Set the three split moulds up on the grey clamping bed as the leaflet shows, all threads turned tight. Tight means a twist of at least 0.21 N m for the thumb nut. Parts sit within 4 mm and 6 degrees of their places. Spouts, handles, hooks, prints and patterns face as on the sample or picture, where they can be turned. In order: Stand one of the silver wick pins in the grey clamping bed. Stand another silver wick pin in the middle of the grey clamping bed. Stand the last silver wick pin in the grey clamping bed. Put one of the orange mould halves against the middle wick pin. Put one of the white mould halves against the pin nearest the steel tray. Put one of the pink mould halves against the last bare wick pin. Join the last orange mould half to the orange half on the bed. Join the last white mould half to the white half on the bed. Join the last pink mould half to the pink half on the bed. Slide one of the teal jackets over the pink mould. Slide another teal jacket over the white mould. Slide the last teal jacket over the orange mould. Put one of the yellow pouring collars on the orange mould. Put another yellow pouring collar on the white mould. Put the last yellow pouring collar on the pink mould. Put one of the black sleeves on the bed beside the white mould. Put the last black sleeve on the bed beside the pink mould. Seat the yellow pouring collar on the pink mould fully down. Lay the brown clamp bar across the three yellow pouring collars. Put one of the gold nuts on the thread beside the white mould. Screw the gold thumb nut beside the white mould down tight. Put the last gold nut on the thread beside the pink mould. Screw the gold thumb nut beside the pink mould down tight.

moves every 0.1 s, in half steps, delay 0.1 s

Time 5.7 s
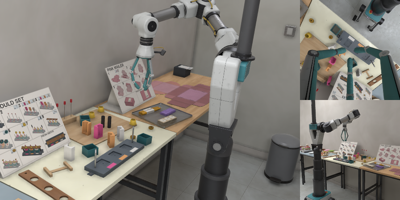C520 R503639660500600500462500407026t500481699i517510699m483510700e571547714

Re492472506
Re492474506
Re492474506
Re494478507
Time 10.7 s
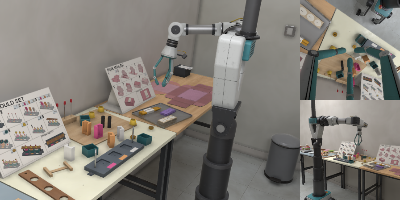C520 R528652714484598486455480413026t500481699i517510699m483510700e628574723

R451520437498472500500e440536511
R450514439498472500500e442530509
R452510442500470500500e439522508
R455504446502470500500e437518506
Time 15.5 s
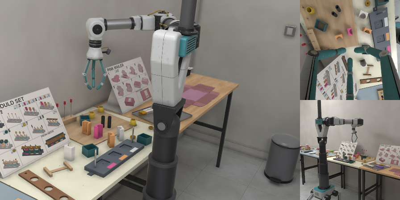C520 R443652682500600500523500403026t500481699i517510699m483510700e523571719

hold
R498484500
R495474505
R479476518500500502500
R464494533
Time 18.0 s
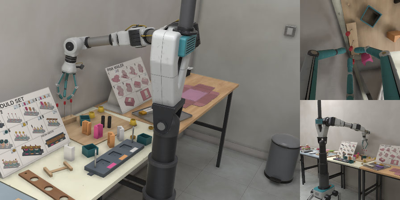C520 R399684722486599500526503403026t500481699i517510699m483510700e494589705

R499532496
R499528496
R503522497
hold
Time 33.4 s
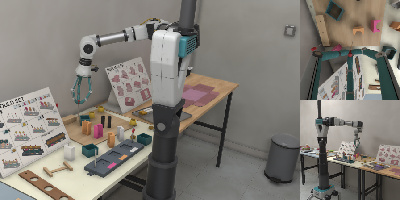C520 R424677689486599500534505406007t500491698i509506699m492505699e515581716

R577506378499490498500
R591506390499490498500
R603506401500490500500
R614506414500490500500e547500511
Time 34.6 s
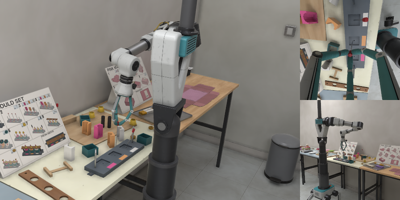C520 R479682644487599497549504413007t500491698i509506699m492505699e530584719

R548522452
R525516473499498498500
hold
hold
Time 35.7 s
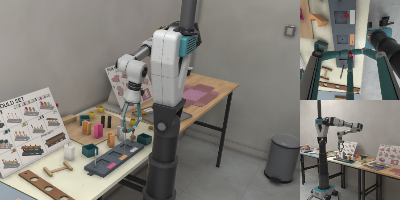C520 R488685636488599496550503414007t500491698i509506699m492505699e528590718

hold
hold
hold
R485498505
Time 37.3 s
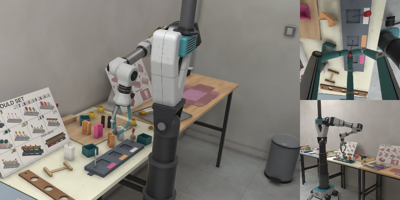C520 R476692642488599497550503414007t500491698i509506699m492505699e525590717

R524506483
R529502480
R529500480
R520500484
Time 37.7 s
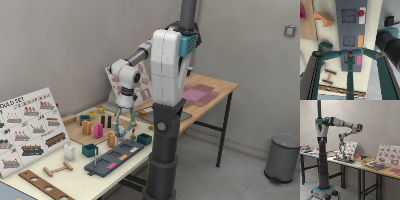C520 R480694640487599497550503414006t500491698i509506699m492505699e526592717

Rt500509497i483491492
hold
hold
hold
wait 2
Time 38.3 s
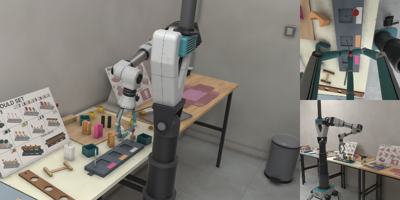C520 R482694638487599497550504414006t500491698i509506699m492506699e526593717

R503500497
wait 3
R501496496t500507498i486493494m512492495
Rt500502499i495498498m504497498
Rt500499500i501500500m499500500
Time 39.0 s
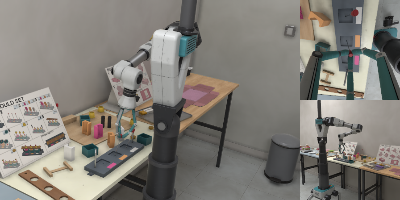C520 R482694638487599497550504414007t500491698i509506699m492506699e526593717

R500494498t500499500i501501500m499501500e503488503
R500482498t500498500i502501500m499501500
R498466501t500498500i502501500m499501500
R482456514t500494500i505503500m495503500
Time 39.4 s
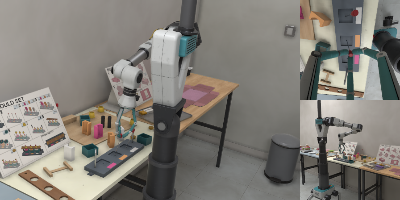C520 R482692638488599497550503414011t500489698i511507699m490507699e525592717

R466454531502502499500t500494501i505502500m494503500
R448462558502504499500t500494501
R436470582502506500500m497501500
R431482601502508500500i501500500
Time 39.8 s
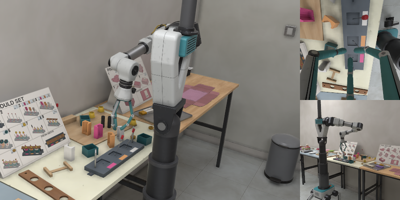C520 R476685645488599498549504413024t500482699i516509699m485510699e527587718

R435488610502508500500t500499500e547466511
R438494615502508500500
R438496615502508500500
R436498615502508500500
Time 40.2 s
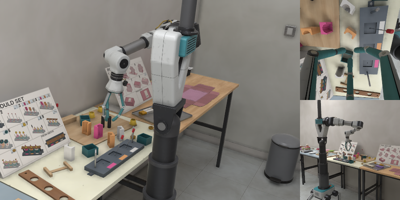C520 R464684664488599499545504411026t500481699i517510699m484510699e534581720

R433498610504510501500
R425498604504510501500
R412496595504510501500e464500496
R399496581504510501500e442502493
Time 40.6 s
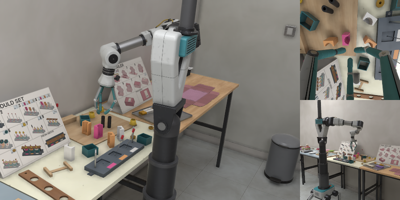C520 R452684684488599501540505408026t500481699i517509699m484510699e535580720

R390498569503510503500e429502490
R383498555503510503500
R379498546503510503500
R374496537504510501500
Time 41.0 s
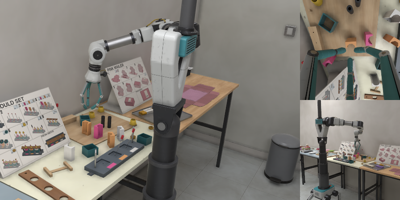C520 R433684696488599503534507406026t500481699i517509699m484510699e524581719

R373498532504508501500
R374496530506508501500
R377496535505508503500
R384496539503508503500
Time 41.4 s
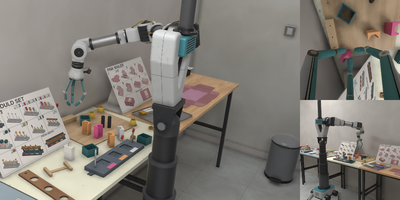C520 R411684703489599505530508405026t500481699i517509699m484510699e505584712

R395496544503506503500
R421498539
R446496531503504503500
R473496518
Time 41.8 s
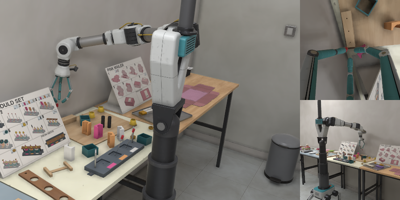C520 R393684710488599506527509404026t500481699i517509699m484510699e489587702

hold
hold
hold
hold
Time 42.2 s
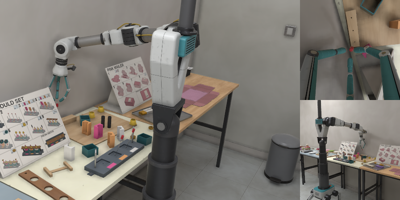C520 R391684712487599507525510404026t500481699i517509699m484510699e486587700

R503516497500498498500
R502534499
R503544497
R500536498
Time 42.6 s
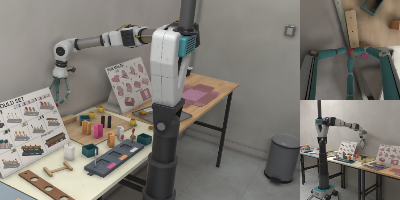C520 R391688712488599507526510404026t500481699i517509699m484510699e485589699

R503520497
R503508497
hold
hold
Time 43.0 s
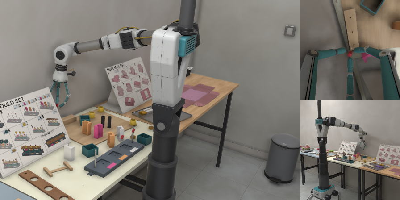C520 R391692712488599507526510404026t500481699i517509699m484510699e484591698

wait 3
R501494496
hold
R501494496
hold
hold
Rt500505500i496498500m503498500
R503498497t500509500
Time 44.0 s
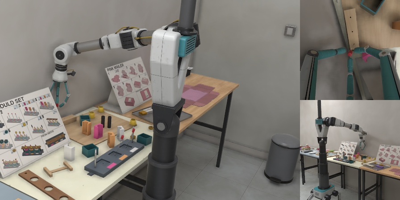C520 R391691712488599507526510404026t500481699i517509699m484510699e484591698

Rt500504500i496498500m503498500
Rt500504500i496498500m503498500
Rt500502500i496498500m503498500
Rm503498500
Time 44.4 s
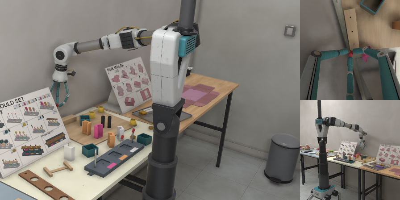C520 R391691712488599507526510404015t500487699i512507699m487508699e484591698

Rm501499500
Rt500506498i493496497m507496497
Rt500511496i486492494m513492495
R500494498t500513495i483490493m516490493
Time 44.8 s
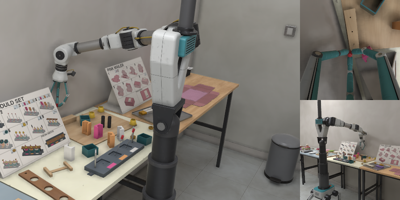C520 R391691712488599507526510404010t500490699i509506699m489506699e484591698

R500478498i484491493
R500456498
R503426497t500511496m516492494
R505406495
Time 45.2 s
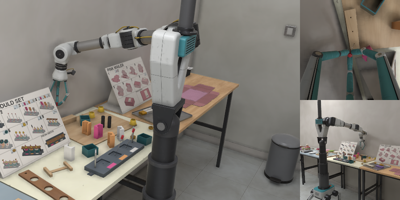C520 R391689712488599507526510404007t500491698i508505699m490505698e485590698

R513390487
R523388472500498500500
R539400454500496500500e541444536
R553420438500492498500
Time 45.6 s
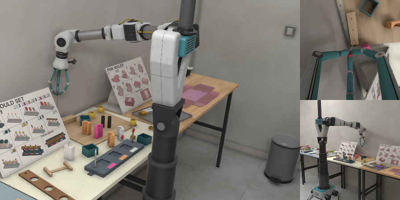C520 R392672711488599507526510404007t500491698i508505699m490506699e489581703

R570450420499490498500
R581474406499488498500
R587498399499486498500
R590512396499484498500
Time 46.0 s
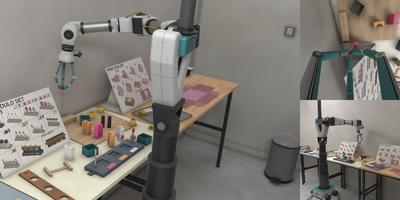C520 R403662699488599507531510406007t500491698i508505699m490506699e498574710

R590522396499484498500
R588524395499484498500
R588522397499482498500
R588522395499482498500e526508510
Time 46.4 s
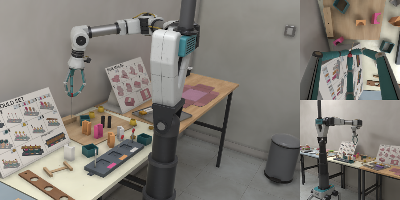C520 R418665681488599506540510409007t500491698i508505699m490506699e506575714

R590524396499482498500e519508506
R590524396499482498500e513504505
R589524398498482500500
R588524397498482500500
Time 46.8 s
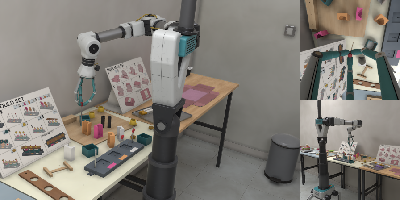C520 R433669664488599504550510414007t500491698i508505699m490506699e509576715

R588524397499482498500
R588522397500482498500
R588522395500482498500
R590524396500482500500e469526483
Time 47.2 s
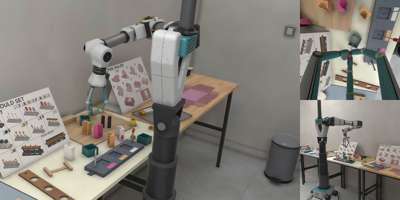C520 R448674647488599502559509420007t500491698i508505699m490506699e508579714

R589526398498484500500e462528477
R587528399498486500500
R582530402499488498500
R576532411500490498500
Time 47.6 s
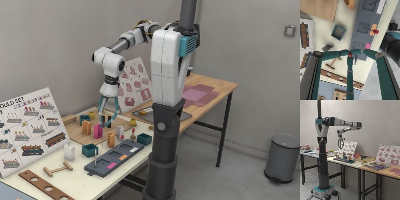C520 R464678629487599501566509426007t500491698i508505699m490506699e500584709

R559530432500492498500
R539528454
R520518476
R509510488i485493494m516491493
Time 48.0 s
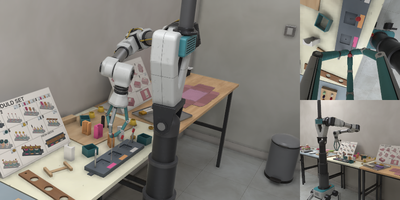C520 R475684617488599500570509429007t500491698i508505699m490506699e492593702

hold
R500498498500500502500
R500498498
hold
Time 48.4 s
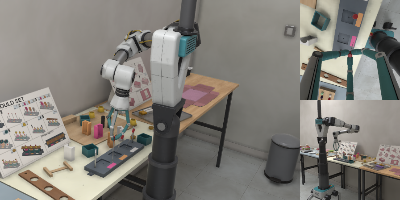C520 R476685615488599500570508429007t500491698i508505699m490506699e491595702

hold
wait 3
R500500498
Re503492505
hold
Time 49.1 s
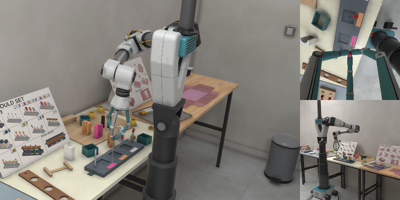C520 R475685615487599500570509429007t500491698i508505699m490506699e492595702

hold
hold
R486500507
R470500516
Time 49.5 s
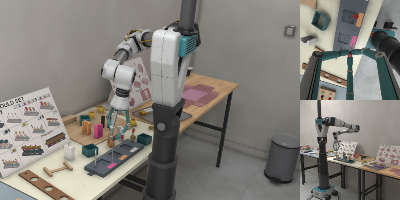C520 R475686616487599500570509429007t500491698i508505699m490506699e491594702

R451500526
R447500527
R458508523
R472516514
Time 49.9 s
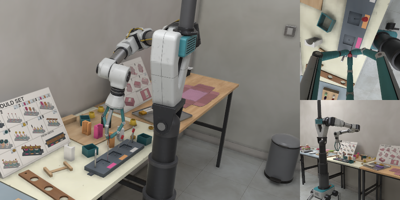C520 R469686619488599500570509429007t500491698i508505699m490506699e493592704

R488522506e506502501
R498522500
R501520496
R503518497
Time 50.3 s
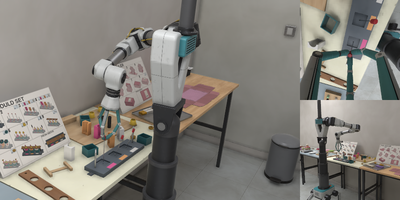C520 R465689622488599500570509429007t500491698i508505699m490506699e494592704

R503516495
R506514493
R513510489
R523506483
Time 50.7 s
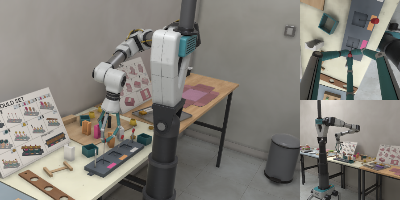C520 R465693621488599500570509429007t500492698i508505699m490506699e494594703

R529504480
R529504480
R520502486
Rt500509497i485491493m517491493
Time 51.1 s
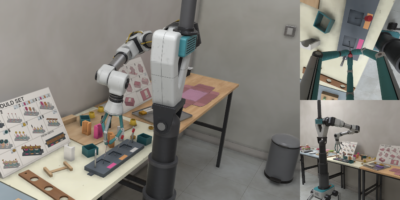C520 R469694619487599500570509429006t500492698i508505699m490506699e494597702

hold
hold
Rt500507498i488494495m512493495
Rt500502499i496498498m504498498
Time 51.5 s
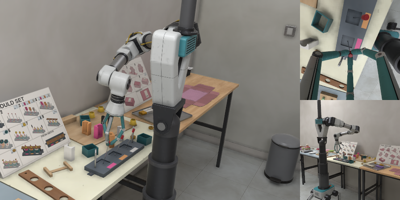C520 R470694618487599500570509429007t500492698i508505699m490506699e493597702

Rt500499500i500501500m499500500
R500494498t500499500i501501500m499501500
R500482498t500498500i501501500m499501500e501482506
R497466503t500498500i502501500m498501500
R492460519502496500500t500494500i506503500m495502500
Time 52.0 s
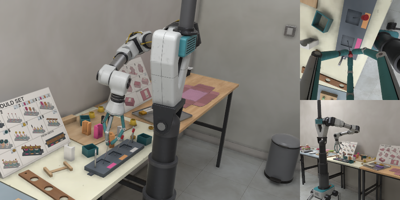C520 R470693618488599500570509429011t500490698i510507699m488508699e493597702

R482464541502492499500t500487501i511506500m490505500
R471476571503484497500t500482501i514508500m486508500
R459490597503478495500t500481501i516509500m484509500
R453502614503474495500t500486500i512507500
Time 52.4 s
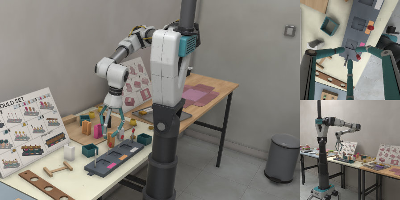C520 R467687626489599500574509434040t500474699i523513699m477514699e497590706

R450512620503470495500t500492500e574458542
R450518620503468495500i503501500e564464533
R448520619503464495500e552472524
R448520619503464495500e543480518
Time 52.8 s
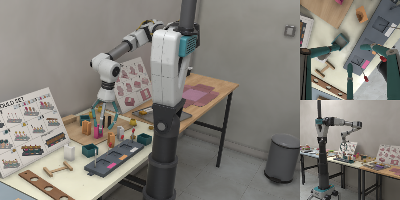C520 R458690647492600500585507448061t500463699i532519699m468519699e509582714

R450522620503462495500
R450520620503462495500
R450522620501464494500
R450520620501466494500
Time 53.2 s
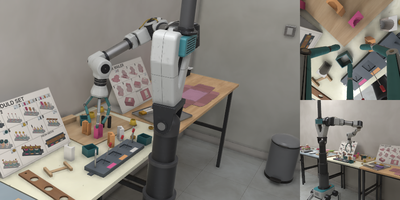C520 R449694668496600500595504468061t500463699i532518699m468519699e514580716

R450522618501468496500
R451520612503470497500
R456518603502474499500
R465512582502480499500
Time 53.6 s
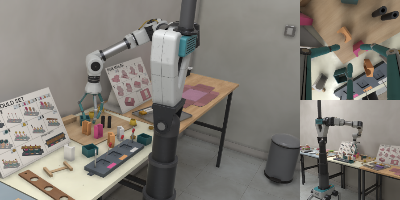C520 R441698689499600500599501486061t500463699i532518699m468519699e514581716

R474508560
R488504532500494500500
hold
hold
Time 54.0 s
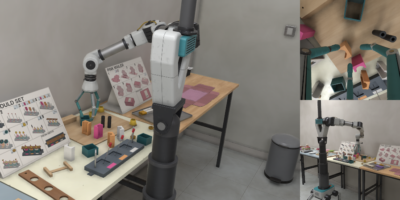C520 R436700699500600500600500493061t500463699i532518699m468519699e512583715

R501496496502500500500
hold
hold
R501512496
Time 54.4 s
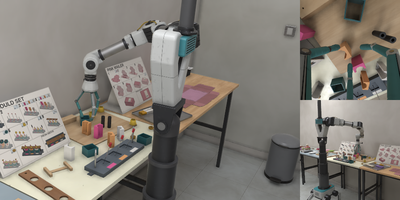C520 R436699699500600500600500494061t500463699i532518699m468519699e512583715

R501526494e489508495
R501538494e485514492
R499540496e486522491
R500534498500502500500e492522492
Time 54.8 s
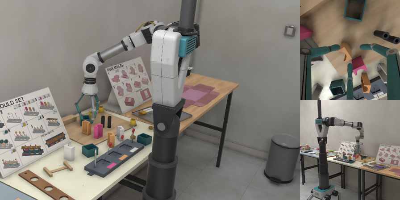C520 R436704699500600500600500494061t500463699i532518699m468519699e511584714

R503528497
hold
R501506496
hold
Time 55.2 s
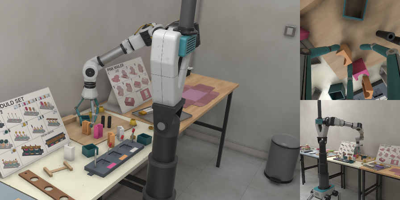C520 R436709699500600500600500493061t500463699i532518699m468519699e509587713

hold
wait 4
R502494499
hold
hold
